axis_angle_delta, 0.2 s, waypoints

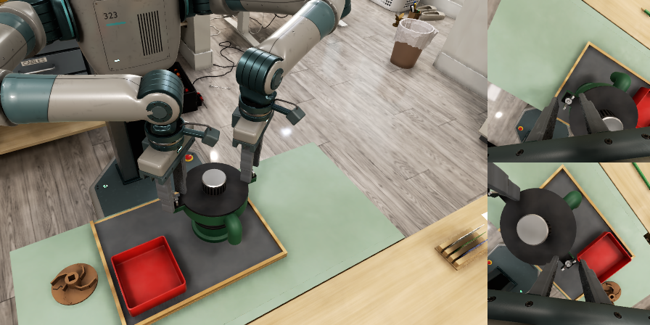R 639 -96 167, 0 0 -100, 64 -77 0, 44. L 639 90 167, -1 0 -100, 64 -77 0, 44. Base. Camera 1121 -231 781, -59 37 -72, 49 87 5

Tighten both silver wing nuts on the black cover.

right position: 0.0 0.0 0.1; rotation: 0.00 0.00 1.00 37.0
left position: 0.0 0.0 0.0; rotation: 0.00 0.00 1.00 37.0
base: 0.0 0.0 0.0
